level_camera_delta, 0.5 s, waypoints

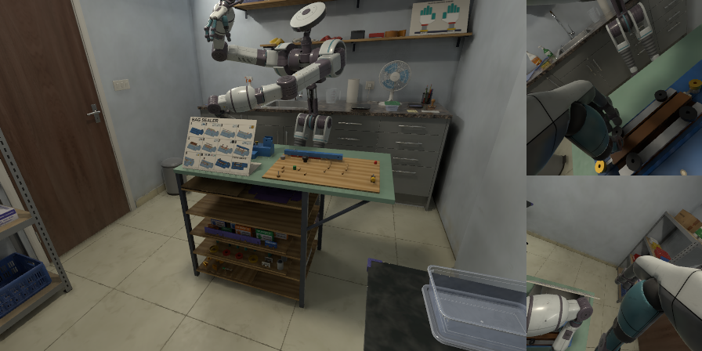R -244 -100 1715, 0 100 0, -63 0 -78, 119, tips 21 -14 152, 30 130 154, 6 130 155. L -223 477 1699, 1 100 -1, -50 -1 -87, 17, tips 22 -40 152, 35 -79 155, 9 -76 155. Base. Camera 1395, -2 41 91, 100 4 0

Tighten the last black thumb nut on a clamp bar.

R500501500500500500500t500500500 L503501502500386501506t500503500i500497500m500496500 B500500500
